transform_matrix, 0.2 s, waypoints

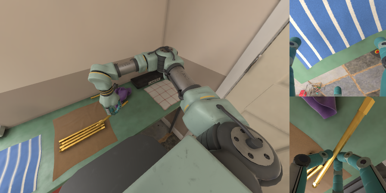R 455 -92 814, 0 0 -100, -96 -27 0, 6, tips 0 -19 147, 7 4 147, -5 4 147. L 347 446 790, 0 0 -100, 0 -100 0, 142, tips 0 82 147, 71 -41 147, -71 -41 147. Base. Head -35 45. Camera 91 -45 1262, 58 -41 -71, -57 -82 0
right matrix: 0.269 -0.963 -0.002 0.455 -0.963 -0.269 -0.003 -0.092 0.002 0.002 -1.000 0.814; gripper: 0.006; thumb: 0.000 -0.019 0.147; index: 0.007 0.004 0.147; middle: -0.005 0.004 0.147
left matrix: 1.000 0.000 -0.003 0.347 0.000 -1.000 -0.002 0.446 -0.003 0.002 -1.000 0.790; gripper: 0.142; thumb: 0.000 0.082 0.147; index: 0.071 -0.041 0.147; middle: -0.071 -0.041 0.147
base: 0.000 0.000 0.000
head: -0.611 0.784

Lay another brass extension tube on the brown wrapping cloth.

right matrix: 0.133 -0.991 0.002 0.457 -0.991 -0.133 0.003 -0.036 -0.003 -0.003 -1.000 0.813; gripper: 0.000; thumb: 0.000 -0.013 0.144; index: 0.000 0.000 0.142; middle: 0.002 -0.001 0.142
left matrix: 1.000 0.000 -0.002 0.347 0.000 -1.000 -0.001 0.446 -0.002 0.001 -1.000 0.790
